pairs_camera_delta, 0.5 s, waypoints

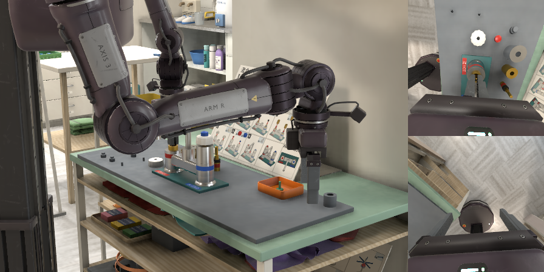R 202 97 1306, 1 97 25, -4 25 -97, 110. L -87 12 1918, 2 97 26, 80 -17 58, 5. Base. Camera 608, -2 -97 -25

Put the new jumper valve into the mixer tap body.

R: position x=+0 y=+0 z=+0 rotation rx=+0.0 ry=+0.0 rz=+0.0 | L: position x=-1 y=+0 z=+0 grip=+14 | base forward=+0 left=+0 turn_left=+0.0
